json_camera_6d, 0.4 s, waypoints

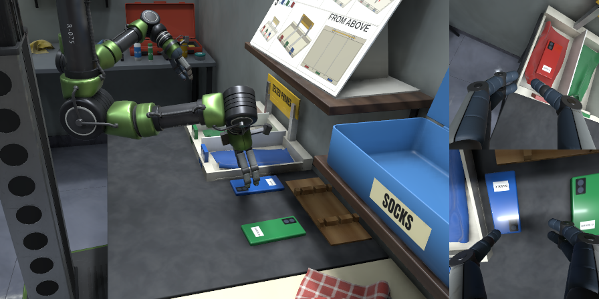R 57 60 1038, 18 84 51, 25 46 -85, 78, tips 0 -48 146, 12 47 146, -12 47 147. L -143 -286 1503, 45 72 52, 52 27 -81, 21, tips 0 20 145, 12 -18 146, -12 -18 146. Base. Camera 625, 3 -88 -47
{"right": {"position": [0.057, 0.060, 1.038], "rotation": [0.952, -0.280, 0.126, 0.249, 0.465, -0.850], "gripper": 0.078, "thumb": [0.000, -0.048, 0.146], "index": [0.012, 0.047, 0.146], "middle": [-0.012, 0.047, 0.147]}, "left": {"position": [-0.143, -0.286, 1.503], "rotation": [0.726, -0.637, 0.259, 0.522, 0.265, -0.811], "gripper": 0.021, "thumb": [0.000, 0.020, 0.145], "index": [0.012, -0.018, 0.146], "middle": [-0.012, -0.018, 0.146]}, "base": [0.000, 0.000, 0.000]}

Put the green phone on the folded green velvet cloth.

{"right": {"position": [0.114, 0.154, 0.938], "rotation": [0.955, -0.208, 0.211, 0.285, 0.450, -0.846], "gripper": 0.078, "thumb": [0.000, -0.048, 0.146], "index": [0.012, 0.047, 0.146], "middle": [-0.012, 0.046, 0.147]}, "left": {"position": [-0.143, -0.286, 1.502], "rotation": [0.726, -0.637, 0.260, 0.522, 0.265, -0.811], "gripper": 0.021, "thumb": [0.000, 0.020, 0.145], "index": [0.012, -0.018, 0.146], "middle": [-0.012, -0.019, 0.147]}, "base": [0.000, 0.000, 0.000]}
